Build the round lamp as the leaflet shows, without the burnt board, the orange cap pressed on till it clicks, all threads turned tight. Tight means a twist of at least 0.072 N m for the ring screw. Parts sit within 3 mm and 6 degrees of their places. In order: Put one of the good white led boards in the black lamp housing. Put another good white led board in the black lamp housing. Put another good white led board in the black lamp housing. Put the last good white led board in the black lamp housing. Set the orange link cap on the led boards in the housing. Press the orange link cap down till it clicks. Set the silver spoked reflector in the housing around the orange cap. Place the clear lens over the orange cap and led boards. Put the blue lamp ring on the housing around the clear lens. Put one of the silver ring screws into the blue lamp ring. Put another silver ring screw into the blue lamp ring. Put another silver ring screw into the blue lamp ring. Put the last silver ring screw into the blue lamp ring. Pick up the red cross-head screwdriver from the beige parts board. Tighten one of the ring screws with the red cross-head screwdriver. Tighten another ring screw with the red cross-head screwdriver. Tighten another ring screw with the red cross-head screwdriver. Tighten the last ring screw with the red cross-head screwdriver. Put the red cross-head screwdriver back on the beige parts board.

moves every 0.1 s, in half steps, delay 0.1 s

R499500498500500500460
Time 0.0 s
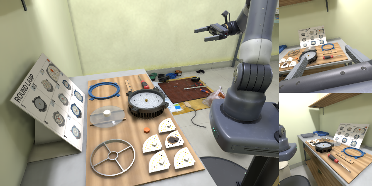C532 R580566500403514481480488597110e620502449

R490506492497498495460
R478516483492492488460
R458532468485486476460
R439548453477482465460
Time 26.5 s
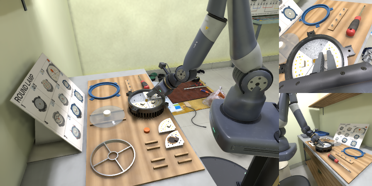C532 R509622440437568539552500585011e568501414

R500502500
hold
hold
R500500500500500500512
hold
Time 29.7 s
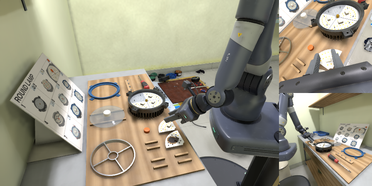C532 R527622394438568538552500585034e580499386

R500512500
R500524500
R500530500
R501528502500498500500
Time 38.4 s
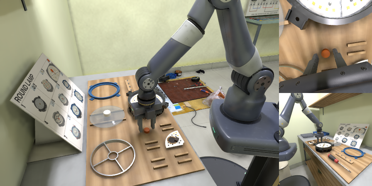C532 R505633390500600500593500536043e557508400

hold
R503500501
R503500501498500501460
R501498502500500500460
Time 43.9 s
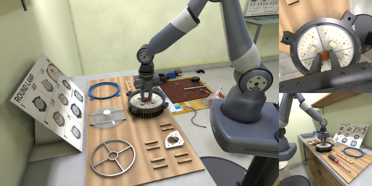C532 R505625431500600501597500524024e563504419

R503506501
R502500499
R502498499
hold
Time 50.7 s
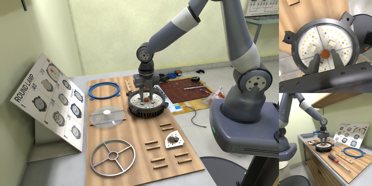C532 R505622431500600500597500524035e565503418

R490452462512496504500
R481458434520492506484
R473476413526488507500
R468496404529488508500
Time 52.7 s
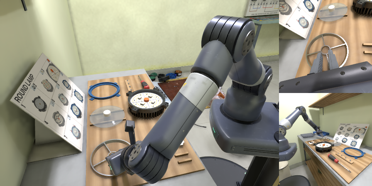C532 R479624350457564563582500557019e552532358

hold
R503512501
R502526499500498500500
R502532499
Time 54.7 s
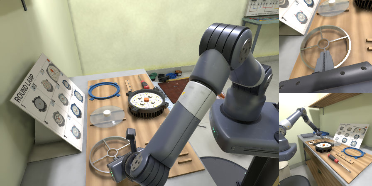C532 R479626351456564563582500557003e552532358

R523432554500508500500
R532448579502512499500
R539466594502514499500
R540480596500514500500
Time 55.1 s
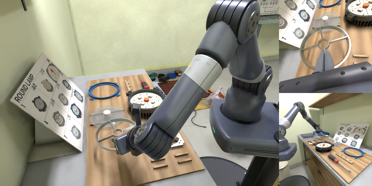C532 R485615366461564566586500551003e557519368

R541490597500516500500
R542494599500516500500
R542498599500514500500
R541498597500514500500
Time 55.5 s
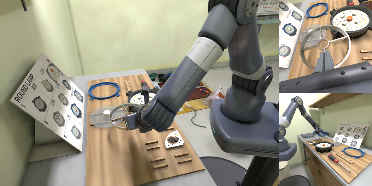C532 R494613387468565569591500542003e560512378

R540500600502516499500
R541500597502516499500
R540502596501514502500
R539502591501514502500
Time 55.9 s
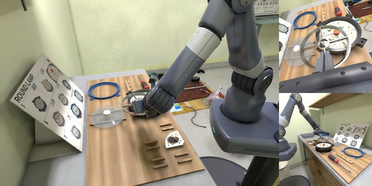C532 R502614408476564573595500531003e561507387

R532504577500512500500
R526506559500508500500
R518508539500506500500
R511510524
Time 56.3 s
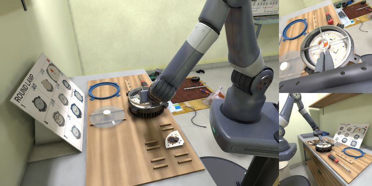C532 R507615421481565574597500524003e562506393

R505508511
hold
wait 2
R501504497
R500510496
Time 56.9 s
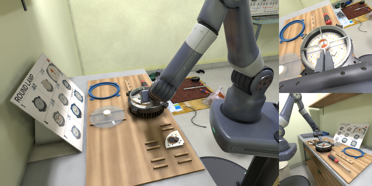C532 R508617423482565574597500524003e561506393

R499514498
R501516502
R501518502
R503518501
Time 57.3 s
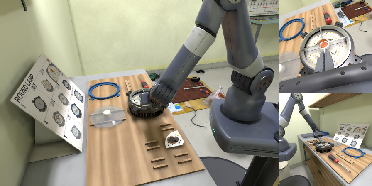C532 R508620422482564574597500524003e558508392

R503514501
R501508502500498500500
hold
R501500502
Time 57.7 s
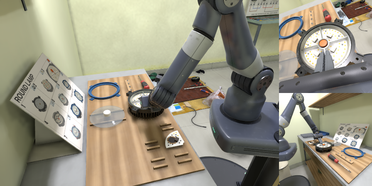C532 R508623422481564574597500525003e556510392

hold
hold
R501500502500500500512
hold
hold
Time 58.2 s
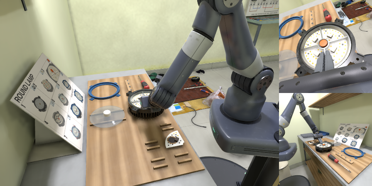C532 R508623422481564574597500525011e556510392

hold
R501490502
R500474500
R485462498500496500535
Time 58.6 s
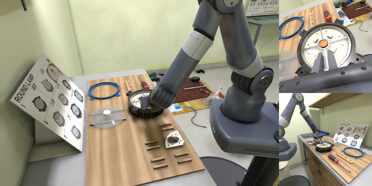C532 R507620422481564574597500525015e558508392

R456460495500490500500
R428468491500484500500
R409486487500480500500
R399498486500476500500
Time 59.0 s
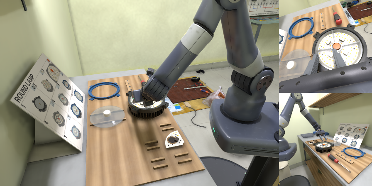C532 R493614420474564572594500535050e557508393

R396500486500476500500
R400500485498476501500
R403500486499476503500
R416502487501480502500
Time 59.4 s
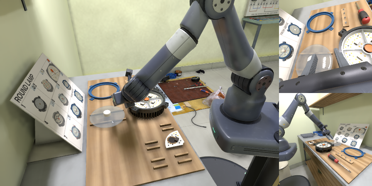C532 R471615416461564566586500551050e550514393

R431506489500484500500
R451510493498488501500
R475514497499492503500
R490512499
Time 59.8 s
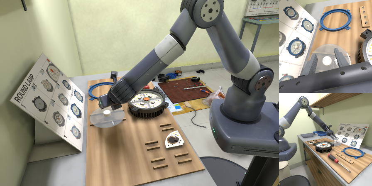C532 R460617414455564562581500558050e544519393

R497504499500498500500
hold
hold
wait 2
R503514501
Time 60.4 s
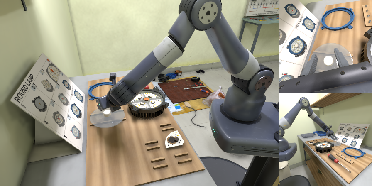C532 R459618414455564562581500559050e544520393

R503528501
R502534499
R502530499
R503528501
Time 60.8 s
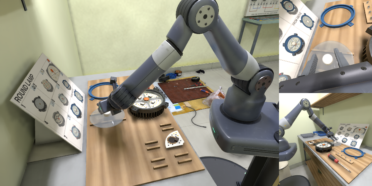C532 R459624414455564562581500559050e541523392

R503524501
hold
R501502502
hold
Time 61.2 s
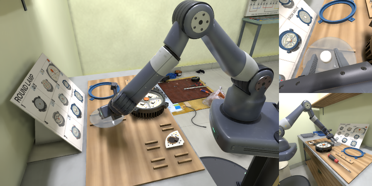C532 R459628414455564562581500559050e539525392

R501498502500500500460
R503498501500500500460
R503498501498500501460
hold
hold
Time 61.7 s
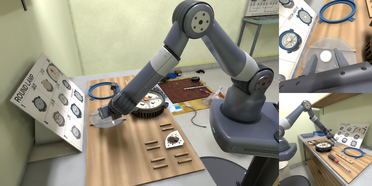C532 R459628414455565562581500559050e539525392

hold
R501498502500500500460
R501498502500500500467
hold
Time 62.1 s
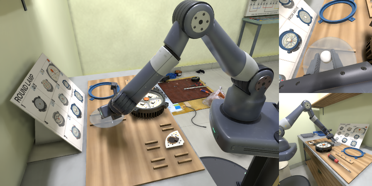C532 R459628414455565561581500559031e539525392

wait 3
R503482501
R504464502
R513442506
R525428510500502500500
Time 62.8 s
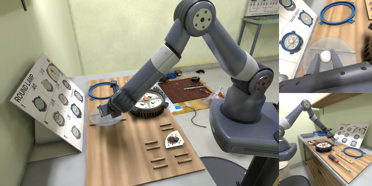C532 R459623414455565561581500559031e543521393

R548428519500504500500
R569440530500506500500
R585458536503508501500
R593474538502508499500
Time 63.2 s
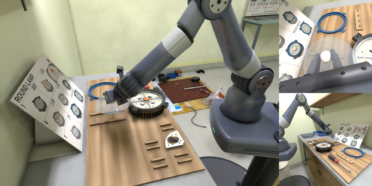C532 R471609418456565563582500557031e556509396

R594488540500508500500
R595496541500508500500
R593502538500508500500
R588508534500508500500
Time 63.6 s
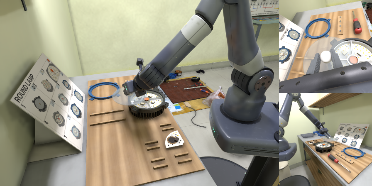C532 R491607427460564565585500552031e567502400

R570516529500508500500
R552524522
R529526512
R510522505
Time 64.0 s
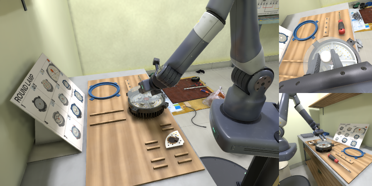C532 R504611432463564567587500549031e569501402

R503512501
R501504502
hold
hold
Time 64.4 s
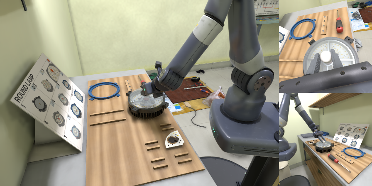C532 R505614433463564567587500549031e567502401

R500504500
R502508499499500498500
R502510499
R501508502
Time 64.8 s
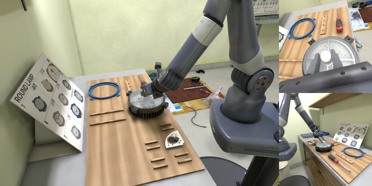C532 R505615432463565567587500549031e566502401

R501508502
R501506502
R501506502
R501506502
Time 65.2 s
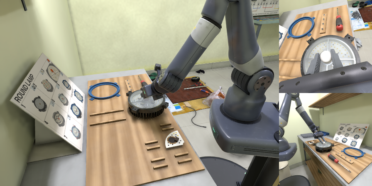C532 R505617433463565567587500549031e564503401

hold
hold
R503502501500500500512
hold
